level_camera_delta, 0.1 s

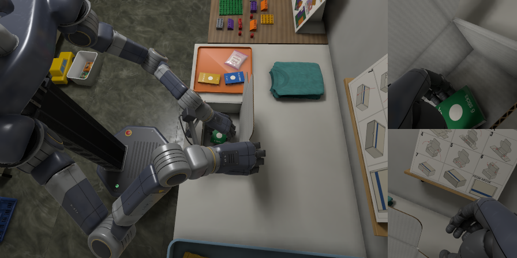R 89 581 184, 30 89 34, 95 -29 -8, 26, tips 15 26 124, 21 67 125, 4 67 125, -13 68 122, -27 70 109. L 35 881 342, 0 100 1, -95 -1 30, 57, tips 15 -11 125, 21 -83 126, 4 -83 125, -12 -83 122, -28 -80 109. Base. Camera 901, -8 92 39, 100 8 0

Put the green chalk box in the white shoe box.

R500500500500500500501t500500500i500500500m500500500r500500500l500500500 L500504501500500500487t500501500i500499500m500499500r500499500l500499500 B500500500
